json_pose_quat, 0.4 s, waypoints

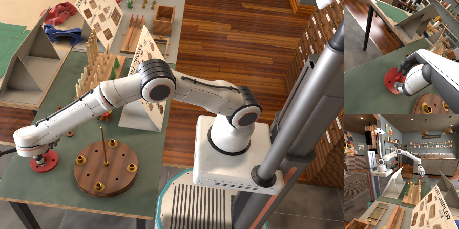R 768 140 41, 0 0 -100, 39 -92 0, 36, tips 21 38 176, 34 95 178, 9 95 178, -14 57 94, -30 56 85. Base. Camera 286 770 1059, 1 -68 -74, -99 -10 9
{"arm": {"position": [0.768, 0.140, 0.041], "rotation": [0.002, -0.980, -0.198, 0.001], "gripper": 0.036, "thumb": [0.021, 0.038, 0.176], "index": [0.034, 0.095, 0.178], "middle": [0.009, 0.095, 0.178], "ring": [-0.014, 0.057, 0.094], "little": [-0.030, 0.056, 0.085]}, "base": [0.000, 0.000, 0.000]}

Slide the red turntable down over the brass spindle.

{"arm": {"position": [0.769, 0.140, 0.038], "rotation": [0.001, -0.980, -0.198, 0.001], "gripper": 0.034, "thumb": [0.021, 0.041, 0.176], "index": [0.034, 0.092, 0.178], "middle": [0.009, 0.093, 0.178], "little": [-0.030, 0.055, 0.085]}}
